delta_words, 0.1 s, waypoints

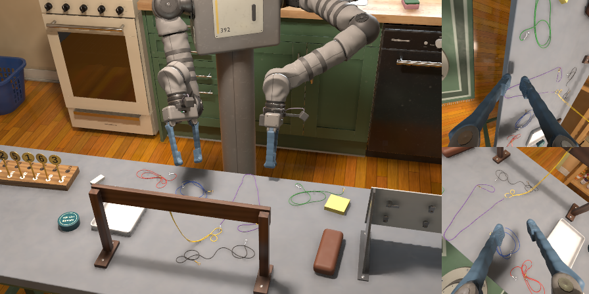R -151 999 1287, 13 76 -64, -82 -28 -50, 50. L 100 1090 1367, -11 88 -45, -21 -47 -86, 20. Camera 1965, -3 60 80, 100 5 0

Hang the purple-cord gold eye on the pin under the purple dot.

R left 57 up 31 near 30 tipnear 1 cw 9 tipright 16 L left 63 down 21 away 15 tipaway 0
